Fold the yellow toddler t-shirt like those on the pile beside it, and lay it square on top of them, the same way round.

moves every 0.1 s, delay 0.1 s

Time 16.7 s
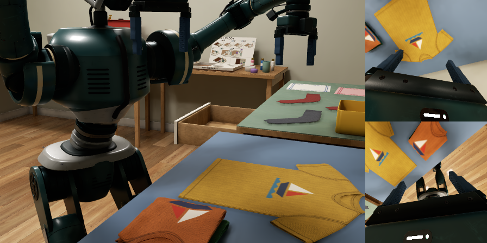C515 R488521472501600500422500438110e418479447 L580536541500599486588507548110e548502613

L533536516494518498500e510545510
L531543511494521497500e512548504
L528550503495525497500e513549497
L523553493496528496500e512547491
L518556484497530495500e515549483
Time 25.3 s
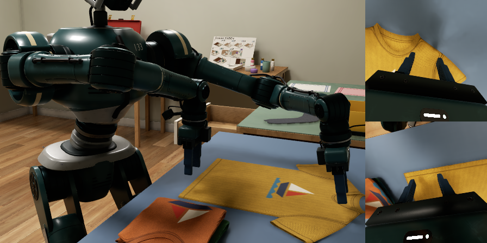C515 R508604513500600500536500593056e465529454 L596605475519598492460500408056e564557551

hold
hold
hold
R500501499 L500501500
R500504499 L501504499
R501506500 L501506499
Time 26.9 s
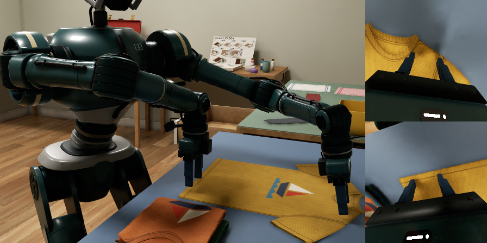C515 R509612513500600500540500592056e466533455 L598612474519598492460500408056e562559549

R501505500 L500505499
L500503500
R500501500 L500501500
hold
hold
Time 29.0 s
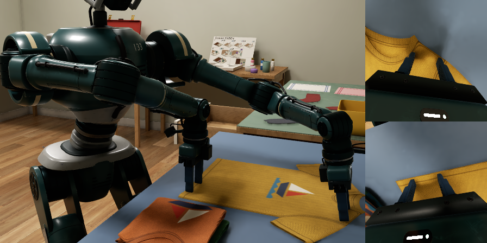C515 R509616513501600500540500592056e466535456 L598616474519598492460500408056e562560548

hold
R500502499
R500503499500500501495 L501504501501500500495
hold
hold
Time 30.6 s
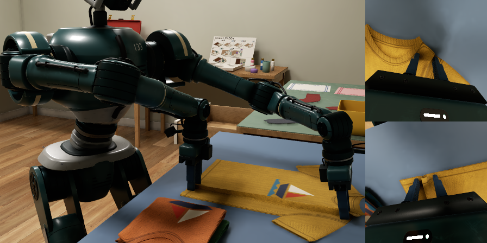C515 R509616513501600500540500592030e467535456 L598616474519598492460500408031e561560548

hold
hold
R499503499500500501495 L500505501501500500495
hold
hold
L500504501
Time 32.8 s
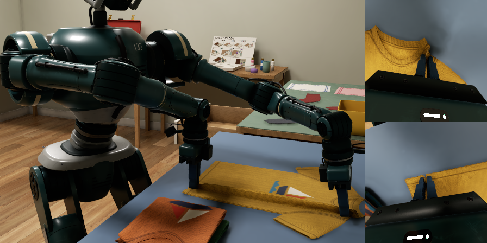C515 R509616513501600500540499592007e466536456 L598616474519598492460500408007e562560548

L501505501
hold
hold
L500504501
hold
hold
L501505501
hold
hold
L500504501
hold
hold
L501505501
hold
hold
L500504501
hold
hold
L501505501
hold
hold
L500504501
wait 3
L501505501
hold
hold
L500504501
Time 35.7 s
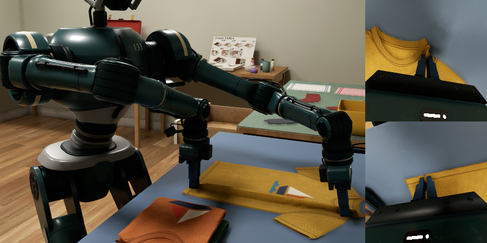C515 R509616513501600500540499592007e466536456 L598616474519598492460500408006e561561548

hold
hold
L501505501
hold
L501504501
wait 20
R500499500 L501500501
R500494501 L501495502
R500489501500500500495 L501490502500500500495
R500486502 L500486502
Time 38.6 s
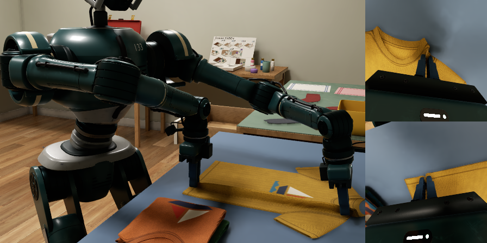C515 R509614514500600500540500592006e466535456 L599614474519598492460500408006e562560548

R500484502 L500483502
R500483502 L501482502
R500481502 L501481502
R500481503 L500481502
R501480503 L500480502
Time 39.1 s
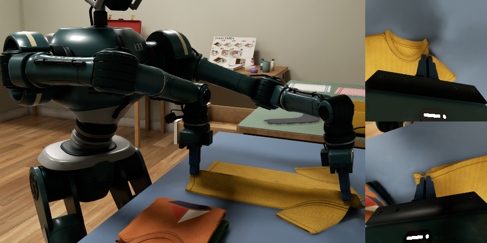C515 R509605515501600500540499592004e466530456 L599605475519598492460500408004e563557550

R501480503 L501480502
R500480503 L501480503
R500481502 L500480503
R500481502 L500480502
R501482502 L500482502
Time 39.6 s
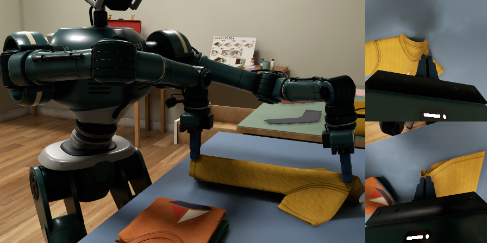C515 R509594516501600500540500592004e466525456 L599594477519598492460500408004e565553551

R501484502 L501484502
R501485502 L501485502
R500487502 L500487501
R500489502 L500489501
L500494501
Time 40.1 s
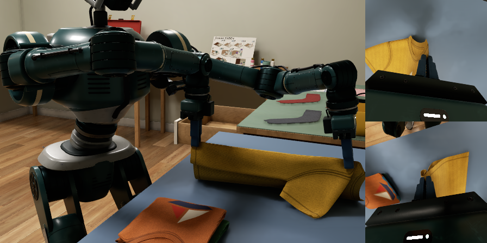C515 R509586517501600500539500592004e465521456 L599586478519598492460500408004e565550551

R500498500
hold
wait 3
R500496500 L500496501
R500492500500501501500 L501492502
R500489500 L501487502
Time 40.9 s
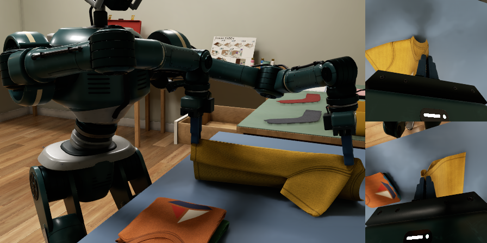C515 R509584517500600500540500592004e465520456 L599584478519598492460500408004e566549551

R500487501 L501486502
R501485502 L501484502
R501483502 L501483502
R501482502499499500500 L502482503
R501480502 L501481502
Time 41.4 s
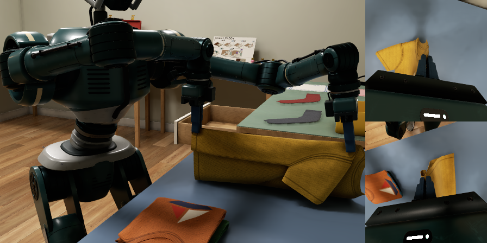C515 R510576518500600500540500592004e465516457 L599576479519598492460500408004e566546551

R501479503 L501480503
R501479502 L501478502
R501479502 L501478503499499500500
R501478502 L501477503
R501477502 L501477503
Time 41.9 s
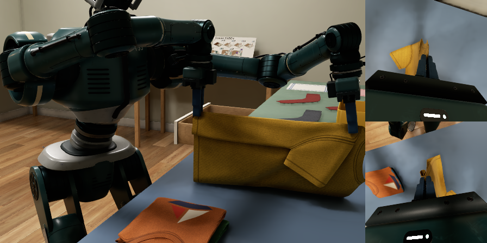C515 R510565519500600499539501592004e464511459 L600565481519598491461499408004e566541550

R501476501499500500500 L501476503
R500477501 L501477503500499501500e501483499
R500478501499499501500e498492502 L502478503e500479502
R501478501e499492506 L502478503499499500500e500482501
R501479501499499501500e498490507 L501479503e499484501
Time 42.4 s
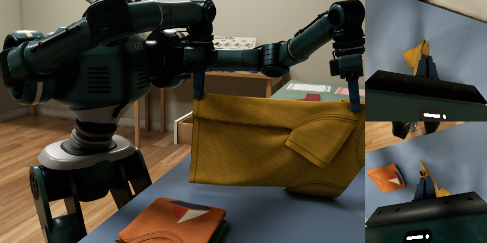C515 R510553520499600498538502592004e464505462 L601553482518598491462499408004e567533550

R500478500499499500500e495484508 L501478503499499500500e499483501
R499479500499499500500e493480507 L501478503e498484500
R499480498499499500500e493482507 L501480504499499501500e499485501
R500481497498498501500e493482507 L502481504498498501500e498484503
R498481493498495501500e491481507 L504481508497495501500e499487506
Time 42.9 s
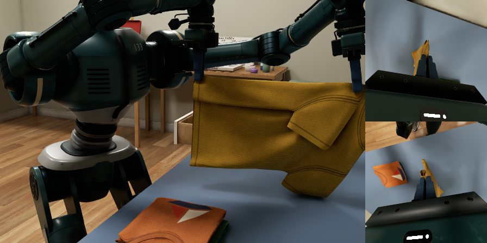C515 R510542519499600496536504593003e461497466 L601542484518598489464496407004e566524550

R497481489497493501500e488480505 L505481512496492501500e500488510
R496481484495490502500e486480504 L505482516495490501500e501489515
R495482481494489502500e486481504 L506482518495489501500e502491518
R496485479494488501500e486483502 L506484521494488501500
R497487478494487501500e488488499 L505486522494487501500
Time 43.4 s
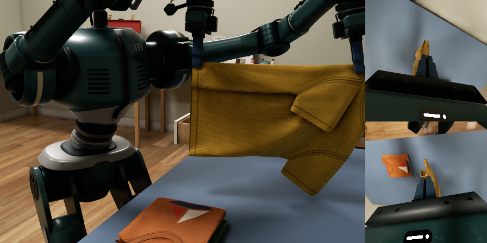C515 R508532512497599488521512597003e455487468 L604532492518597484479488403004e566518556

R498490478493487501500e489490499 L504490521494487501500
R499493479494488501500e489489499 L503493520494487500500
R500496480494488501500e490492497 L502496519494488500500
R501498482495489500500 L501498517495489500500
R501499482495490500500 L501499516496490500500
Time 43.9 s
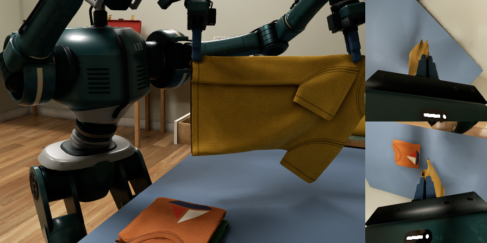C515 R508528501500597477498523597003e449481468 L606528503521595478502477403004e568519568

R502499482495490500500 L500499516496490500500
R502499483495490500500 L499499516495490499500
R503499484496491499500 L499499516495491499500
R504500485496491499500 L498499515496491499500
R504500485496491499500 L498499514496491499500
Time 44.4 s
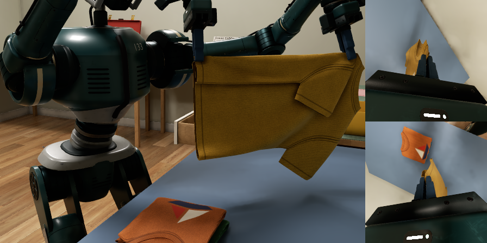C515 R509528492506595470482531593003e446482464 L605528511526593474519469407004e568522578

R504500486496492499500 L498499513497492499500
R504499487496492499500 L498499513497492499500
R504499488497493499500 L497499511497493499500
R504500489497493499500 L497500510497493499500
R504500490497494499500 L497500509497494499500
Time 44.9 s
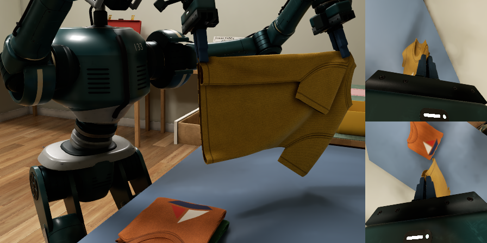C515 R512527485512593465469537588003e444482460 L604527517532591473531463412004e567524586

R504500491498495500500 L498500508498495499500
R504500493498495500500 L498500507498495500500
R503500494498496499500 L498500506498496500500
hold
R500500499500499500500
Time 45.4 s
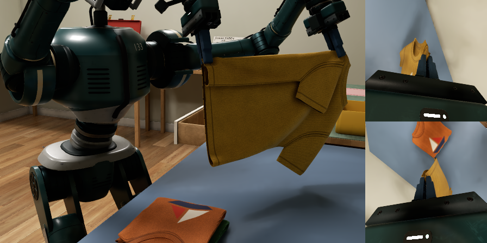C515 R513527481517591462462541583003e443483458 L602527521535589472538459417004e566526591

hold
hold
hold
hold
R499500498 L500499498 B499500501
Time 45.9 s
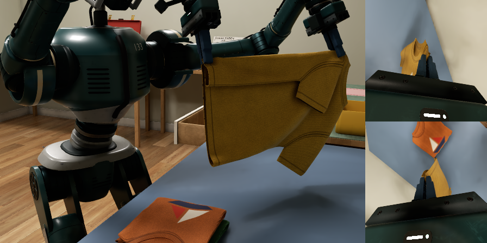C515 R513528481517591463462541583003e443483458 L602527521535589472538459417004e566526591

R498500497500501500500 L499500495 B499501503
R497500495 L499500492500501500500 B499501505
R497500494500501500500 L499500490 B498502507
R496500492500502500500 L498500486500501500500 B498502509
R494499491500502500500 L497500484500502499500 B497503510
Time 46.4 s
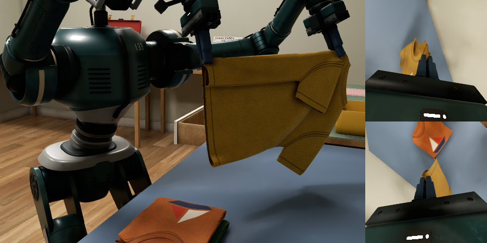C515 R513528480517591463462541583003e443483457 L602527521535590473538460417004e566525591

R493500489500502500500 L498500482500503500500 B497504512
R493500487500503500500 L497500479500503500500 B496504513
R493500487499504501500 L496500477500503500500 B496504515
R491500485499504501500 L496500474500503500500 B495505516
R490500484500503500500 L496500472499503500500 B495505518
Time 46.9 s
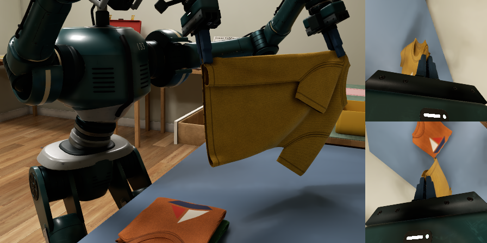C515 R513527480516591463463541583003e444484456 L602527521535590473538460416004e566524592

R490500482500503500500 L495501470499504500500 B495505519
R489500481500504500500 L494500468500504500500 B495506521
R488500481500504500500 L495500467500504500500e502493476 B494506521
R489500481500505500500 L495500467500504500500e501493476 B494506522
R488500480500505500500 L494499465499505499500e501494475 B493506523
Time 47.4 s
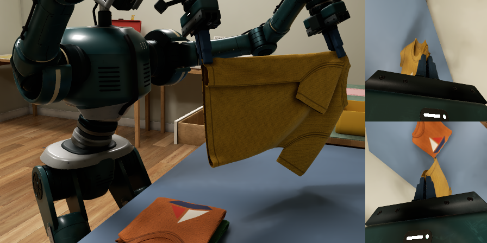C515 R513528480517591463462541583003e444484455 L603528520535590473538460417004e564522593

R487500478500505500500 L493500463500505500500 B493507524
R487499478499505500500 L494501463500505500500 B493507524
R487500478499505501500 L494501463500505500500 B494507524
R487500477500505501500 L493501462500505500500 B494507525
R487500478500505500500e482501489 L493500462499505500500 B493507525
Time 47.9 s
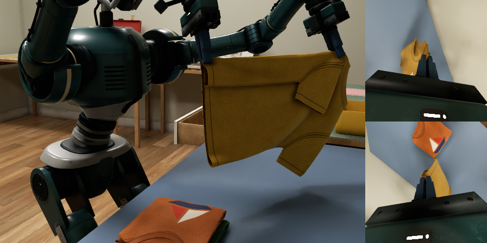C515 R513527480516591462463541583003e446486454 L602527520535590473538460416004e561519594

R486500478500505500500 L493500461499505500500 B493507525
R486499479500504500500 L493500462500505500500 B493507524
R487500478500504500500 L494500462500505500500 B493507524
R488501478500505500500 L494500463500505500500 B493507524
R487500479500505501500 L493500465499504500500 B494507524
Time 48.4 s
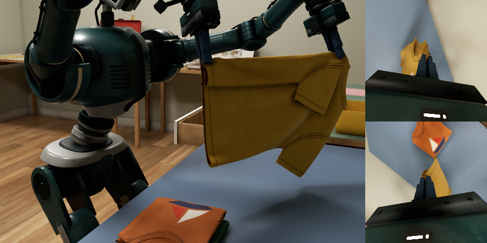C515 R513527480517591463462541583003e446487453 L602528520535590472537460416004e556517593

R488500480499505501500 L493500466499504499500 B494506523
R489500480499504500500 L494501466500504500500 B494506522
R489500481500504500500 L494500468500504500500 B494506521
R489499483500504500500 L495500470500504500500 B495506519
R490500484500504500500 L496500472500504500500 B495505518
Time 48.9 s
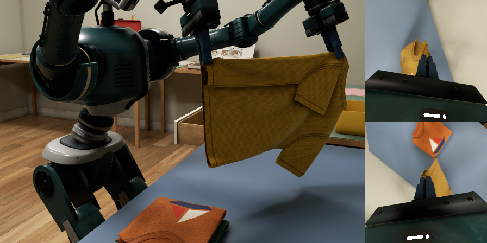C515 R513527480516591463463541583003e447490453 L602527520535589472538459417004e549515591

R491500484500503500500 L496501474500503500500 B495505517
R492500485500503500500e488501494 L495500475500503500500 B495505516
R493500488500503500500 L496500478500503500500 B496504514
R494500490500502500500 L497501481500503500500 B497503513
R494501490500502500500 L497501483 B497503511
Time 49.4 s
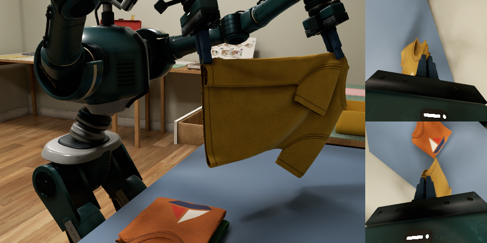C515 R513527481517591463463541583003e447491453 L602527520535590472538460417004e541512587

R495500491 L497500486500502500500 B498503509
R496499494500502500500 L498500489 B498502507
R497500495 L499500492 B498502506
R498501496 L499501494 B499501504
L499499497
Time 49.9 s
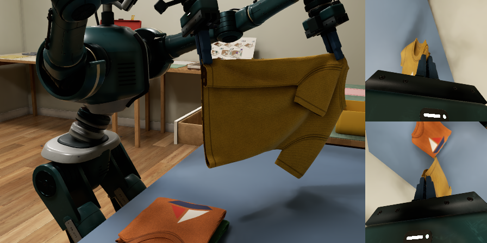C515 R513528480517591463463541583003e447492453 L602527521535590473538460417004e536510584

hold
R500500499 L500500499500501500500
hold
hold
hold
hold
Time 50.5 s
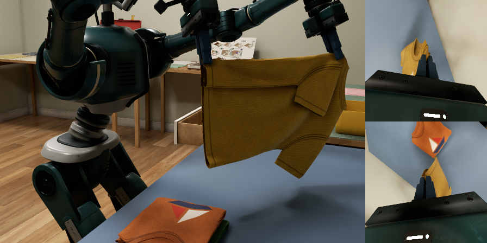C515 R513527480517591463463541583003e447493453 L602527520535589472537460416004e535510584

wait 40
R504500499500499500500 L502500503500498500500
R508500498499497500500e501496503 L504500507499497500500
R512500497499496500500e500493505 L507501511499496500500
R515500497499495499500e502495505 L508501514499495499500
R518500496499493499500e506499503 L508500515499493499500
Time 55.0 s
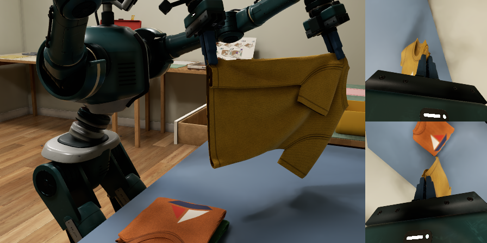C515 R517527479518591463459541582003e448491454 L604528523536589473541459419004e537510586

R521501495499492500500 L509500516499492499500
R523501495499492500500 L510500517499492500500
R525501494499492499500 L511501518499492500500
R527501494499491499500 L510501518499491499500
R528501494499491499500 L510501519499491499500
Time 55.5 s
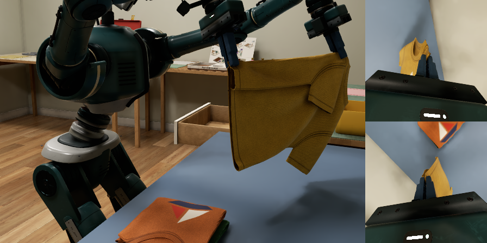C515 R529528477524590465449543574003e453492455 L609528532541588477551457426004e540512593

R529502494498491498500 L510501519499491499500
R530502494498491498500 L510502519499490499500
R531502493499490499500 L510502518499490499500
R532502493499490499500 L509502517499490499500
R532502493499490498500 L509502516499490498500
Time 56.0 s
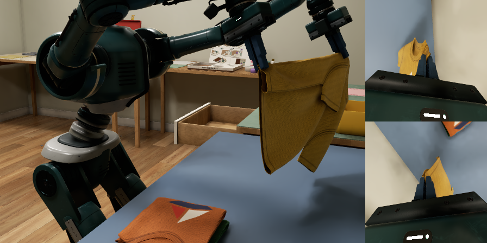C515 R545529473531589468437545564003e461495458 L614529542546587482563454437004e543514600

R532502494499490498500 L508501515499490498500
R531502494499490498500 L507501514499491499500
R530502494498491498500 L507502513499491499500
R530502494498491498500 L506502512499491499500
R530502495499491499500 L506502511500491499500
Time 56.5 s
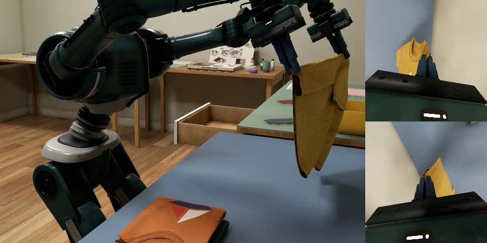C515 R562530470539588472429548551003e469499462 L618530550551586489571452449004e544515604

R527503495499492499500 L505503510500492499500
R526503495499493499500 L505503508500493498500
R524502496499493498500 L505502508499493498500
R522502497500494498500 L504502506499494499500
R519501497500495499500 L503502505500494500500
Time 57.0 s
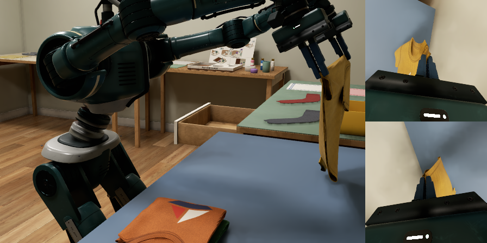C515 R576532468545586477423550540003e478503468 L621531554554584495576449460004e545516606

R517502497499495499500 L502502504500495500500
R514501498499496499500 L502501503500496499500
R510501498499497499500 L501501503500497499500
R506501499
R502500499
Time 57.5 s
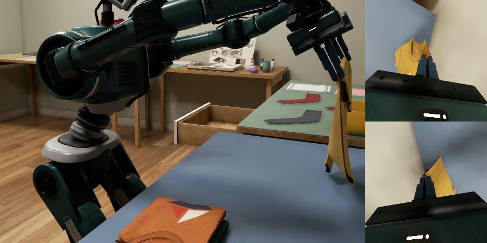C515 R583532467547586479421552534003e484506474 L622532556554584499579449466004e545517606

hold
hold
hold
R499500500 L500500500
R496503501 L497503501499500500500
R493507503501500501500 L494507503e503504514
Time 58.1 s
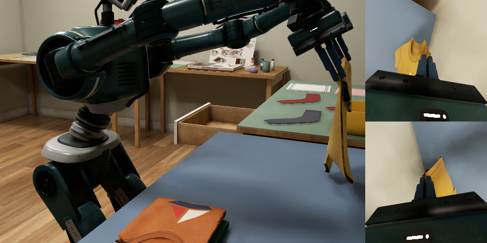C515 R583532467547586479421552534003e485506474 L622532556554584499579449466004e545517606

R490510504 L491510505499499500500
R488511505 L489510505
R487512505 L488511505500500500500
R487513505 L487512506
R486514506 L487513507
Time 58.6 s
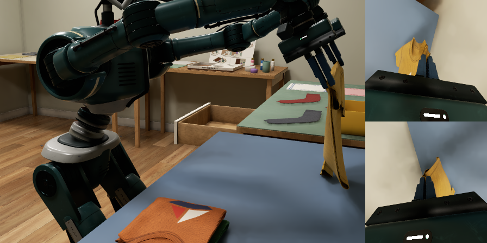C515 R578537469547586480421551534003e480507467 L617537558555584499579448466004e547520614

R485514506 L486514507
R484515507 L485515507
R484516507500500501500 L484515507
R483516507501500502500 L484516507500499501500
R482517507 L483516508501499502500
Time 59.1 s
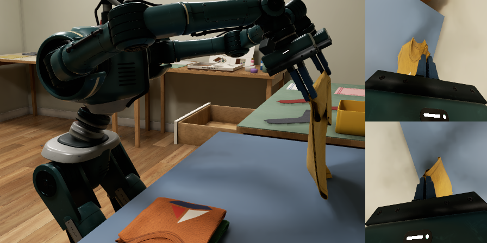C515 R570545472547586480421551534003e473508460 L609545562554584499579449466004e548526624

R481517508501500502500 L482517508501500502500
R481518508 L482517508
R481518509500500502500 L482518509500500502500e498507516
R480519509501499502500 L481519509e498506515
R480519509 L480519508501500502500
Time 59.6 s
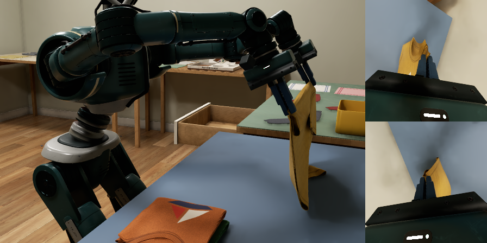C515 R560555476544588481420548535003e468510454 L599555566552585500580451466004e547531632

R479521509501500501500 L480520508
R479521509500500502500 L480521509
R481519508 L481520509
R487512505500500501500 L488512505500500501500
hold
